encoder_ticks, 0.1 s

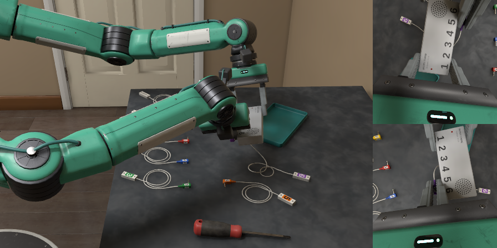R joints 75 1 -67 48 -95 65 -57, 782 118 100, 16 58 -80, 98 3 21, 8. L joints 66 21 -37 52 68 -86 105, 824 210 106, 21 -47 -86, -98 -3 -22, 60. Torso joints 578. Camera 832 -813 739, -14 82 -55, 99 16 -1
2903,2061,1281,2593,962,2783,1400,8,2802,2282,1627,2644,2817,1065,3243,60,578

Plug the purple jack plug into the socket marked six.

2900,2069,1278,2614,955,2776,1417,0,2802,2282,1627,2644,2817,1063,3241,50,578
